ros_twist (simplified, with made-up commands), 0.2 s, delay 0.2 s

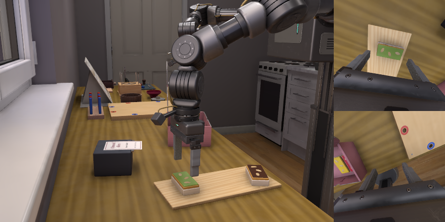R 476 -270 945, 1 0 -100, -10 -99 0, 70. L 607 441 881, 0 0 -100, 22 -97 0, 102. Camera 741 1196 1206, -11 -97 -23, -99 11 0

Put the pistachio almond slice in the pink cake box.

right_twist: {linear: {x: 0.000, y: 0.000, z: 0.000}, angular: {x: 0.00, y: 0.00, z: 0.00}}
right_gripper: {position: 0.070}
left_twist: {linear: {x: -0.004, y: -0.001, z: -0.107}, angular: {x: 0.00, y: 0.00, z: 0.00}}
left_gripper: {position: 0.102}
